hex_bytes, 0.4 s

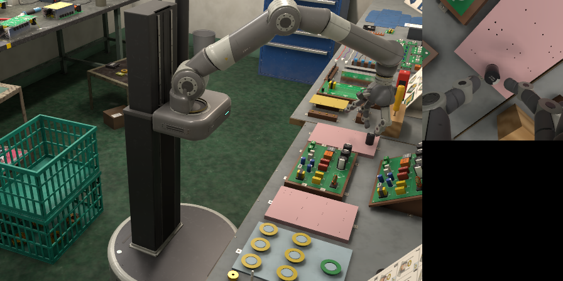R 622 793 1547, -1 100 1, -33 -1 94, 37, tips 0 -32 176, 30 125 157, 0 29 178, -30 119 162. Base. Camera 881, 2 49 87, 100 -3 0

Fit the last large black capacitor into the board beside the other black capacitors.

7EE8128107F68027D3C27800800800800800800800800800800800800800800800
